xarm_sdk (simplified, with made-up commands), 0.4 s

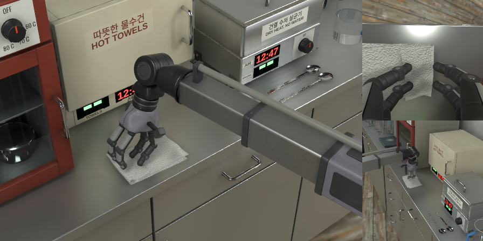R 434 725 883, -25 25 -93, -66 66 36, 34, tips 18 -25 147, 18 25 146, -18 25 147, -18 -25 146. Camera -611 442 1908, 76 11 -64, 14 -99 -1
arm.set_servo_cartesian([434.1, 725.1, 882.8, 159.0, -0.1, -135.0])
arm.set_gripper_position(232)
arm.move_thumb(18.3, -24.9, 146.7)
arm.move_index(18.4, 25.4, 146.4)
arm.move_middle(-18.4, 25.4, 146.6)
arm.move_ring(-18.4, -25.3, 146.4)

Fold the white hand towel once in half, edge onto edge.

arm.set_servo_cartesian([439.7, 719.9, 908.4, 146.1, 4.2, -150.7])
arm.set_gripper_position(389)
arm.move_thumb(18.3, -39.4, 146.7)
arm.move_index(18.4, 39.7, 146.4)
arm.move_middle(-18.4, 39.6, 146.6)
arm.move_ring(-18.4, -39.5, 146.4)
